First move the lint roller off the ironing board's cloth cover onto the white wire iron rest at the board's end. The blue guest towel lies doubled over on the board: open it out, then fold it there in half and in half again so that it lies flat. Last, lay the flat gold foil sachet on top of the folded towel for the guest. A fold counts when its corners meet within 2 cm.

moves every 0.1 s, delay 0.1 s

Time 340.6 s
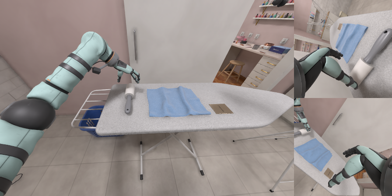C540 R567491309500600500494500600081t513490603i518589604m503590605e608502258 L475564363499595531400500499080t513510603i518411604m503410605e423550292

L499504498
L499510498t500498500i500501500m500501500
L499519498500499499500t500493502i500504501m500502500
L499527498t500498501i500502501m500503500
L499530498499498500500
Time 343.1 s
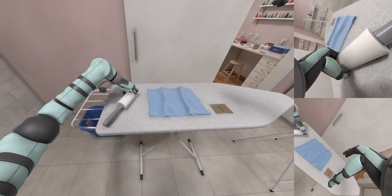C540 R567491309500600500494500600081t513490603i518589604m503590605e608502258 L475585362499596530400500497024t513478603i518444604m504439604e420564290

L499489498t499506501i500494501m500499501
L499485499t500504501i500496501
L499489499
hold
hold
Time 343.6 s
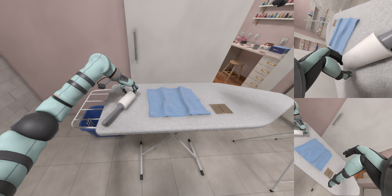C540 R567491309500600500494500600081t513490603i518589604m503590605e608502258 L475581363499596530400500497032t513483605i518438606m504438605e420561290

L499495499t500504500i500496500m500496500
L499490499t500502500i500498500m500498500
L499484498t500507500i500493500m500493500
L499479497500502500500t500502500i500499500m500499500
L498479494500505500500t500506500i500494500m500494500
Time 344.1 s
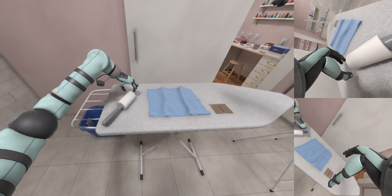C540 R567491309500600500494500600081t513490603i518589604m503590605e608502258 L475575362499596529400500498042t513488605i518433606m503433605e421558291

L497483489500509500500t500502500i500499500m500499500
L495489483500513500500t500507500i500493500m500493500
L494495478500516500500t500511500i500489500m500489500
L494498476500517500500t500515500i500485500m500485500
L494499476500518500500t500512500m500488500
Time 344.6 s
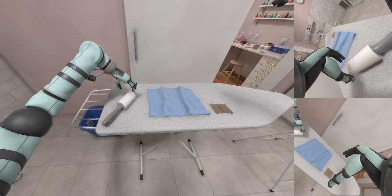C540 R567491309500600500494500600081t513490603i518589604m503590605e608502258 L473571355506595529402500519061t513497605i518423606m503424606e418556290

L495499478499517500500t500507499i500494499
L496499481499514500500
L497499486499510500500
L498499491499506500500
hold
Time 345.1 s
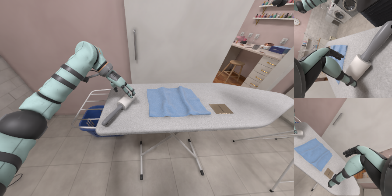C540 R567491309500600500494500600081t513490603i518589604m503590605e608502258 L471571345513596527410500544078t513507604i518417606m503415606e415558289

L499499498
hold
hold
hold
hold
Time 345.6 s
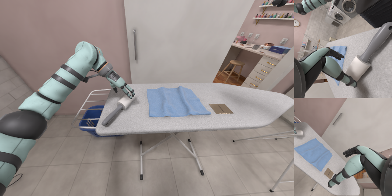C540 R567491309500600500494500600081t513490603i518589604m503590605e608502258 L471571345513596526410500545078t513507604i518417606m503415606e414558289

L499497498
hold
L499497498
L499498498
hold
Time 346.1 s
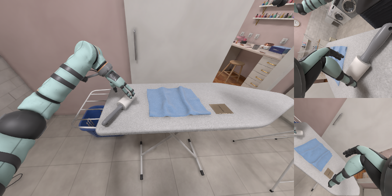C540 R567491309500600500494500600081t513490603i518589604m503590605e608502258 L471570345513596526410500544078t513507604i518417606m503415606e414558289

hold
L500503499
L500509498
L500518498
L501525498501499500500
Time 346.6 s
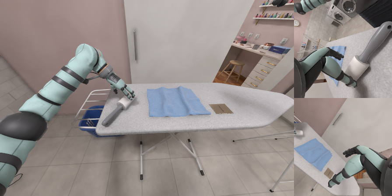C540 R567491309500600500494500600081t513490603i518589604m503590605e608502258 L471574344513596526410500544078t513507604i518417606m503414606e414559288

L501525498
L501521498
L500514498
L500507499
hold
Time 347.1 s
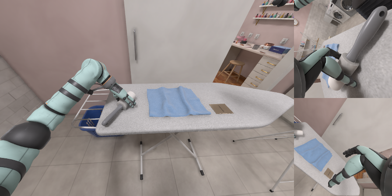C540 R567491309500600500494500600081t513490603i518589604m503590605e608502258 L472586344513596527410500544078t513507604i518417606m503414606e413568286

hold
Lt500496500i500498499m500502500
Lt500490500i500504499m500508500
Lt500487500i500507499m500511500
Lt500488500m500511500
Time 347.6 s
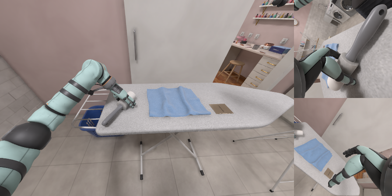C540 R567491309500600500494500600081t513490603i518589604m503590605e608502258 L472586344513596527410500544064t513498605i518422606m503421606e413568286

L499499498t500488500i500508499m500512500
Lt500488500i500511500m500512500
Lt500495500i500512500m500507500
Lt500498500i501500500m500501499
Lt500491499i500501500m500502499
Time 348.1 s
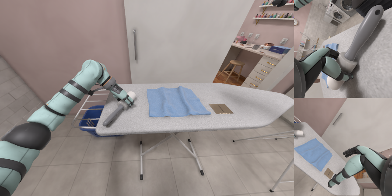C540 R567491309500600500494500600081t513490603i518589604m503590605e608502258 L472586344513596527410500544045t513490605i518433606m503432606e413568286

Lt500484498i500504500m500504499
Lt501483497i499508499m500506499
L500495499t501483497i500510498m500509498
L500492499i500511498
L499488499t500484497i500510499
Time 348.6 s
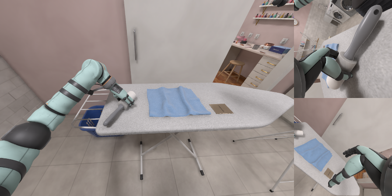C540 R567491309500600500494500600081t513490603i518589604m503590605e608502258 L472585344513596527410500544042t513487604i518433605m503431605e413567286

L499483498
L500480498
L500482499
L499486499
L499491499
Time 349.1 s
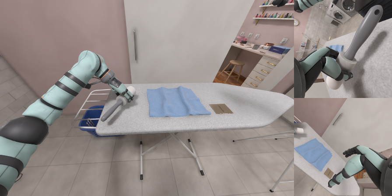C540 R567491309500600500494500600081t513490603i518589604m503590605e608502258 L472577344513596527410500544042t513487604i518433605m503431605e413563288

hold
L500497498
hold
hold
L494498501500498499500
